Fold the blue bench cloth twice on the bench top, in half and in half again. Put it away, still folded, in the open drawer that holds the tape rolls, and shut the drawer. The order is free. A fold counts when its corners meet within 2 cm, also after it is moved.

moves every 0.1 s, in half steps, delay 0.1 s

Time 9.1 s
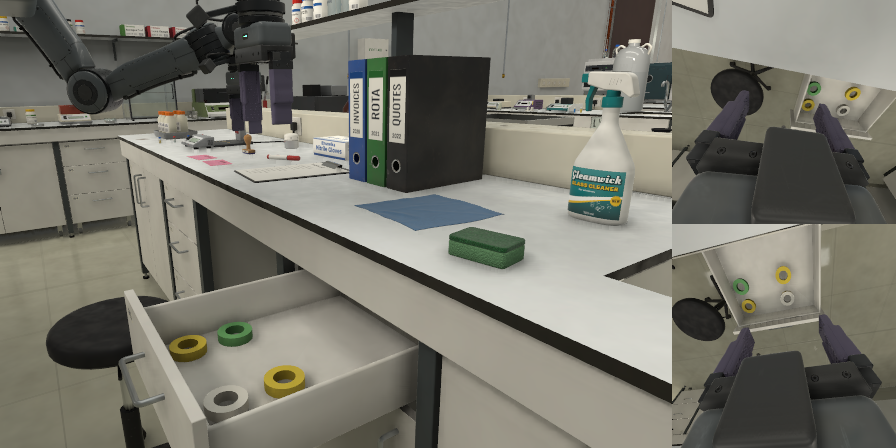C517 R475512429500600500554500416094e453393378 L450524526500600500554500416094e365500530

hold
B501496496
B503485487
B505470475
B506457464
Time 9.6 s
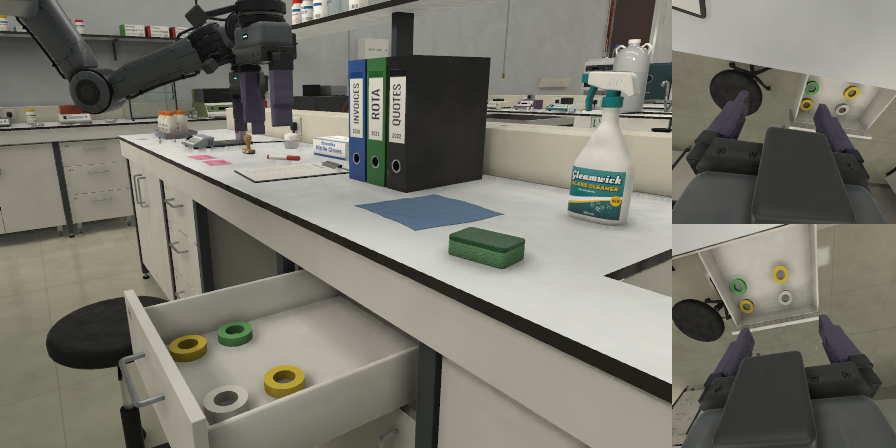C517 R476512423500600500551500414094e454393374 L454524521500600500551500414094e367500528

B506448456
B506444452
B506444453
B507450457
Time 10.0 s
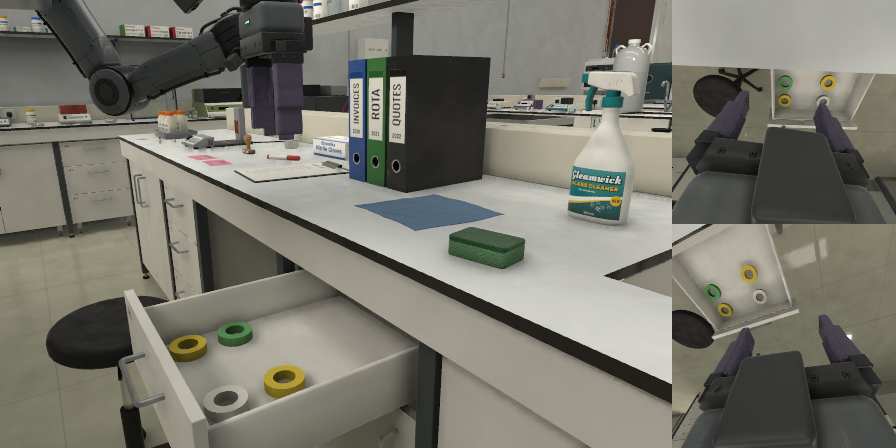C517 R483512386500600500539500408094e454393344 L474524486500600500539500408094e388500507

B506459464
B505471475
B503486488
hold
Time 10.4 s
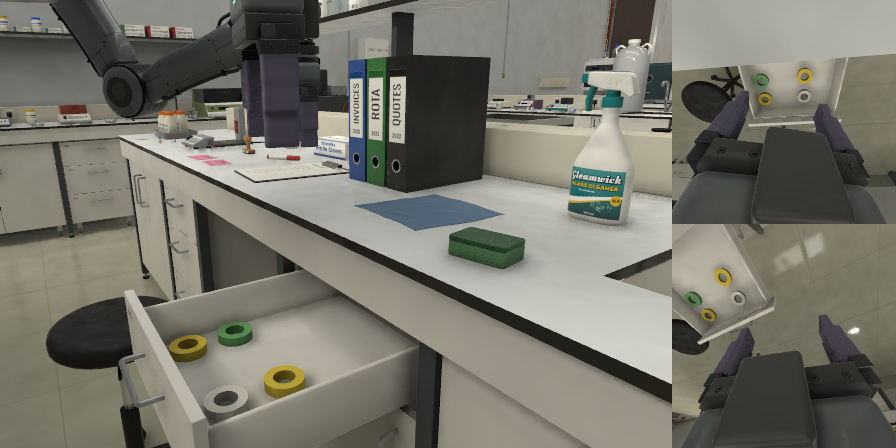C517 R486512360500600500530500405094e451393318 L486524460500600500530500405094e405500488

hold
hold
hold
hold
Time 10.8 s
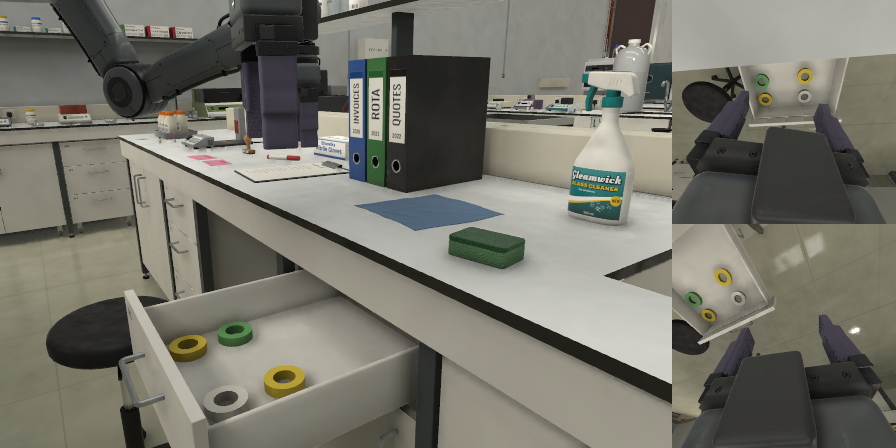C517 R485512361500600500530500405094e451393317 L486524461500600500530500405094e405500487

hold
R500502500 L500502500
R500512500e500512500 L500512500e500512500
R500528500e500528500 L500528500e500528500
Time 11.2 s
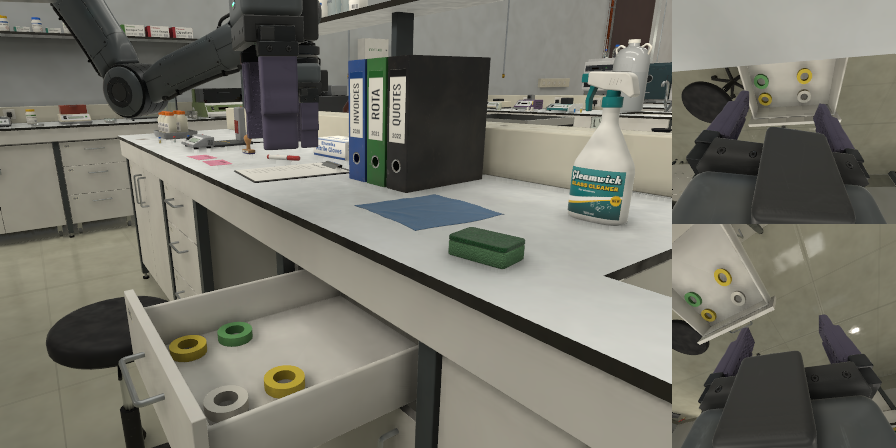C517 R485512361500600500530500405094e451393317 L486524461500600500530500405094e405500487

R498540500e500540500 L498540500e500540500
R500544500e502544500 L500544500e500542500
R500542500e500542500 L500542500e500540500
R500530500e496534500 L500532500e502536500
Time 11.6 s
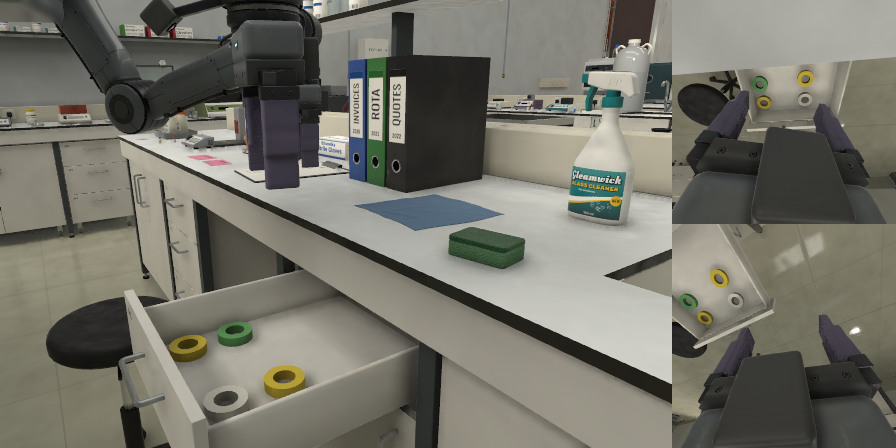C517 R485521361500600500530500405094e451401317 L486532461500600500530500405094e405507487

R500514500e496518500 L500514500e502520500
hold
hold
hold
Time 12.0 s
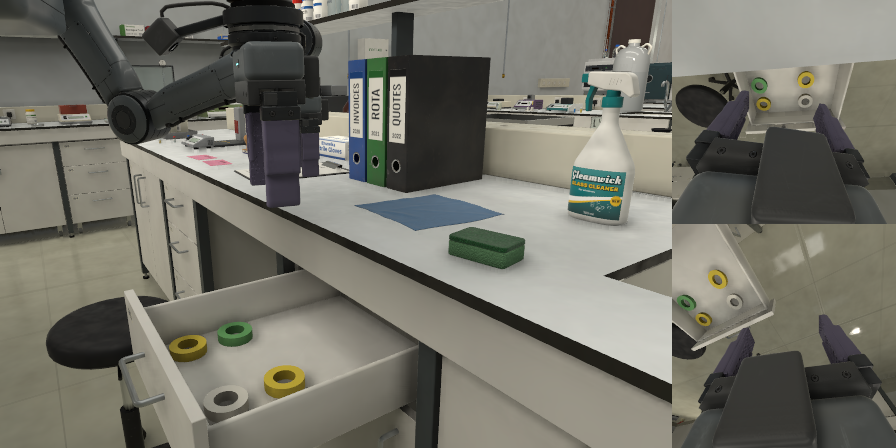C517 R485525361500600500530500405094e451406317 L486536461500600500530500405094e405512487

hold
hold
R502500500
R506500500502498498500
R512500503504496496500
